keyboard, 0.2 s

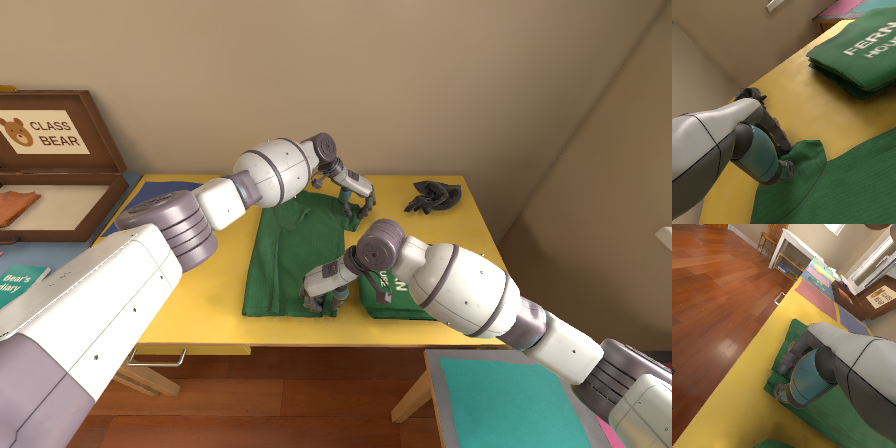R -26 662 324, 0 100 0, -100 0 1, 18, tips 21 39 153, 30 78 154, 6 76 154. L 65 662 649, 1 100 -1, -100 1 0, 20, tips 21 -37 153, 30 -78 154, 6 -78 154. Base. Head 0 48. Camera 1423, 0 74 67, 100 0 0

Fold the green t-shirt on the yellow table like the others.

R> a3 f1 x8 thumb 0 3 0 index 0 -3 0 middle 0 -4 0 L> a2 x7 thumb 0 -3 0 index 0 3 0 middle 0 3 0
